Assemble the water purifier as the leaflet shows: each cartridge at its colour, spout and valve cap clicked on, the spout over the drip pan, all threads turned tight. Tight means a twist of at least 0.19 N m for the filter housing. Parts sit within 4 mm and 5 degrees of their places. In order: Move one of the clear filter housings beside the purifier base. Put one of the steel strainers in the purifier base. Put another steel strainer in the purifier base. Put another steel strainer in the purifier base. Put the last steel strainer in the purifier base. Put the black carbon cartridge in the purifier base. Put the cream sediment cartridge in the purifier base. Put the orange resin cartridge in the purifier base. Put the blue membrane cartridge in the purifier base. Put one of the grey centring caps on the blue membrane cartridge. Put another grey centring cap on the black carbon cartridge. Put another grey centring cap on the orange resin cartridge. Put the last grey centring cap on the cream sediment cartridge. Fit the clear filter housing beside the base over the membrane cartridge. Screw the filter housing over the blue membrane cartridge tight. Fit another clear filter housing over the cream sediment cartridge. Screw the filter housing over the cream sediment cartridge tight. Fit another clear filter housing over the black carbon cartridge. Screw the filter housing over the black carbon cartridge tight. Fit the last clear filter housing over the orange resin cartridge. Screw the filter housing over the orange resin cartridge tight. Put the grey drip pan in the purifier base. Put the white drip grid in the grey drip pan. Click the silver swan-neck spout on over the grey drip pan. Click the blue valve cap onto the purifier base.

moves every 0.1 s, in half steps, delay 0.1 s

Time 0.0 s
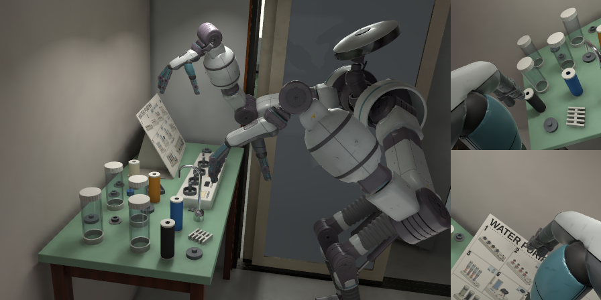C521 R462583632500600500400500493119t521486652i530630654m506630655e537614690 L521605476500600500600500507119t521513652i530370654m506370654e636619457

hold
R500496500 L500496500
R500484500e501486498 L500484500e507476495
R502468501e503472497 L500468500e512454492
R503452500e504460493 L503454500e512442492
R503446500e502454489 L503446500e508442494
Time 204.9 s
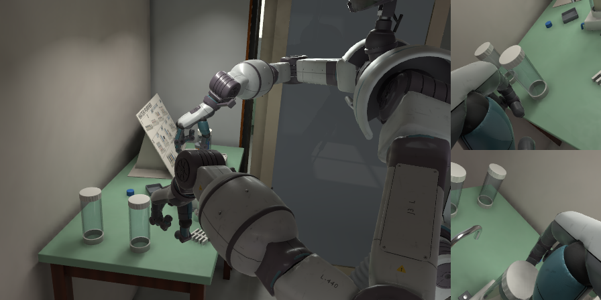C521 R482619552500600498401500489032t520522653i521594654m509555579e579559647 L478635446500600500574500433018t524469633i525414636m509446593e563600337

R502500494502598501500
R502500494503598500500e403528444
R500500494503568500500
hold
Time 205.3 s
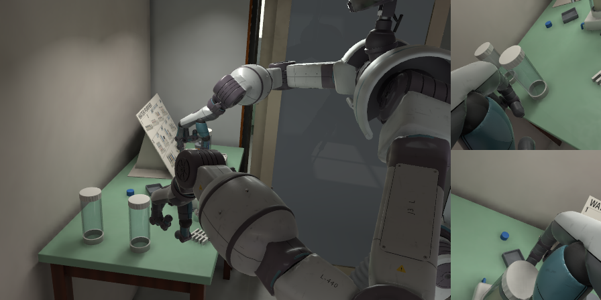C521 R483619552499600498415500552032t520522653i521594654m509555579e564564638 L478635446500600499574500433018t524469633i525414636m509446593e563600337

R500498497503506500500
hold
hold
R498500496501504498500t504524495i503476495
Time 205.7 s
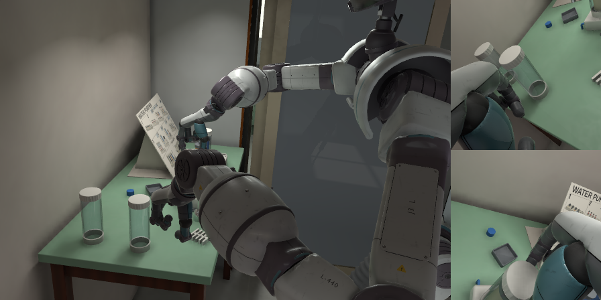C521 R483619552498600499418499557032t520522653i521594654m509555579e563564638 L478634446500600500574500433018t524469633i525414636m509446593e563600337

Rt502509499i501491499
Rt500499500i500501500
R498500499502490501500
R498500499500454500500
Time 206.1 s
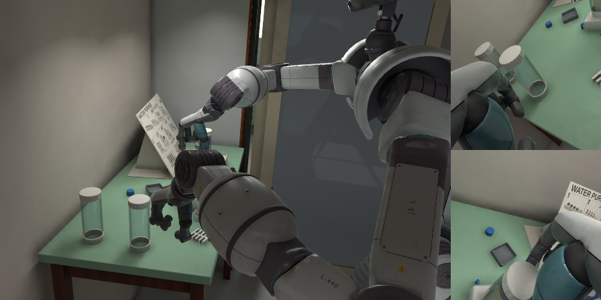C521 R483619552499600499419500558035t519521653i521596654m509555579e562564637 L478635446500600500574500433018t524469633i525414636m509446593e563600337

R497500500500420500500t501500500i501500500e575472545
R499498502500404500500t500498500i500502500
R500498503497402500500t500497500i500503500
R500502503497408500500t500497500e566472534
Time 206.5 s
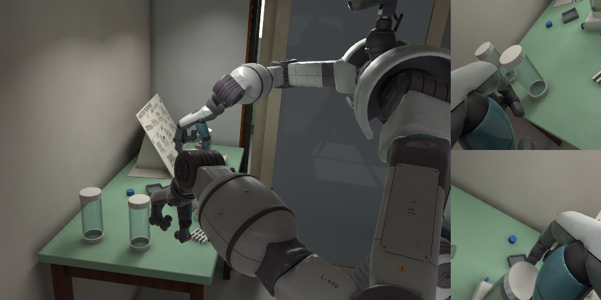C521 R482619551500600501400500508037t520519653i521598654m509555579e576559646 L478634445500600500574500433018t524469633i525414636m509446593e563600337

R496500502496416502500t500498500
R496498502496424502500t501499500i500499500m500499505e528474514
R497498500496428499500t501500500m500500507
R497498500496430499500i500499500m500500507e497482500
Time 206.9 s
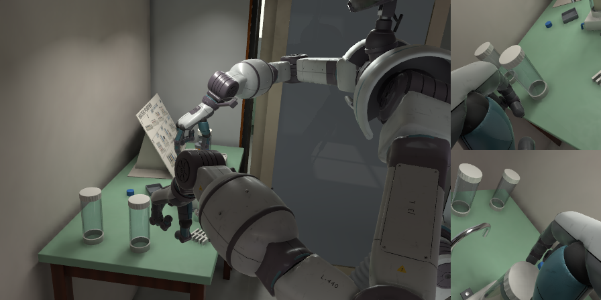C521 R482619552500600500413500451040t520517653i521599654m509555582e582554649 L478635445500600500574500433018t524469633i525414636m509446593e563600337

R497502500496430499500t501501500m500500507
R497500500497430500500m500499506
R498502499498430499500m500500505
R498500499500426497500
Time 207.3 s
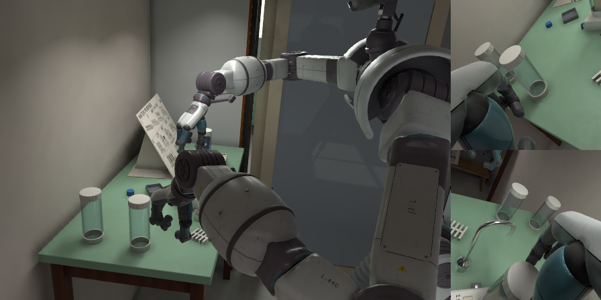C521 R482619552500600499446499416039t521517653i521598654m509554591e578554647 L478635446500600500574500433018t524469633i525414636m509446593e563600337

R497500497500418497500
R498500496500418497500
R498500496498446499500
hold
